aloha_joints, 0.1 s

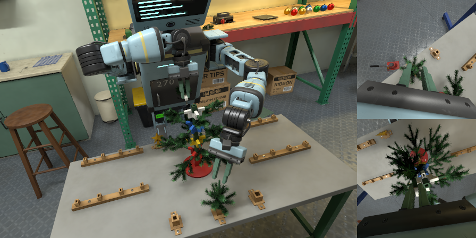R joints 138 17 -86 111 103 -94 -81, 400 -18 388, 20 -2 -98, 8 100 -1, 11. L joints 112 12 -94 59 92 -54 -4, 688 10 211, 32 -38 -86, -76 -65 0, 26. Torso joints 424. Base. Camera 1113 -186 769, -82 15 -56, 24 97 -9
[1.956, 0.212, -1.644, 1.028, 1.607, -0.951, -0.062, 0.23, 2.404, 0.297, -1.494, 1.937, 1.795, -1.649, -1.411, 0.10, 0.424, 0.000, 0.000, 0.000]

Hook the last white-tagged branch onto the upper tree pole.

[1.955, 0.211, -1.644, 1.026, 1.606, -0.950, -0.062, 0.23, 2.377, 0.250, -1.497, 1.968, 1.770, -1.612, -1.410, 0.00, 0.425, 0.000, 0.000, 0.000]
